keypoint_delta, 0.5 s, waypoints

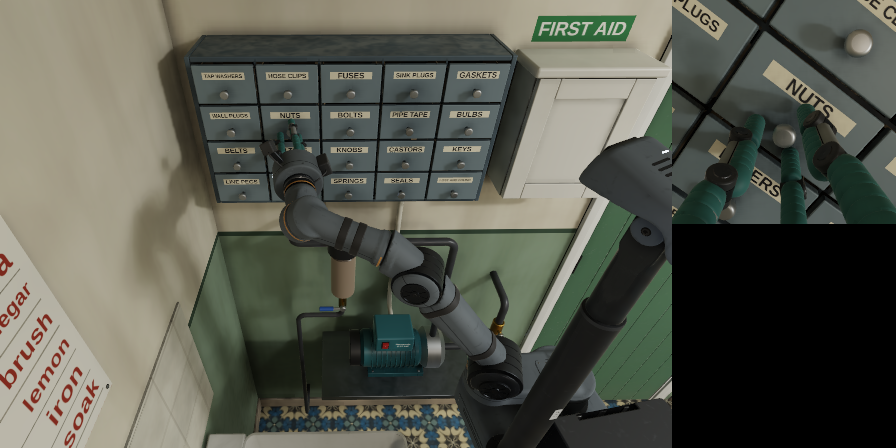R -107 451 877, -17 -8 98, 19 -98 -5, 34. Base. Camera 2146, 0 64 77, 100 0 0

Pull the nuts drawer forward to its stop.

R500500500506467498494533502 B500500500
